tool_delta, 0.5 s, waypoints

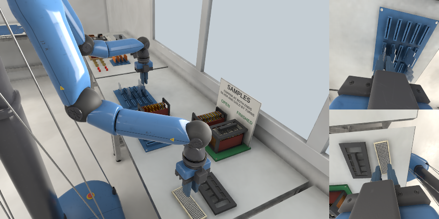R 93 596 458, 0 100 0, -86 0 -52, 20. L -110 579 1196, 0 100 -1, -91 0 -42, 9. Base. Camera 1478, 1 54 84, 100 -2 0

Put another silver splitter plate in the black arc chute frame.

R501500500 L497500518500499500501 B500500500
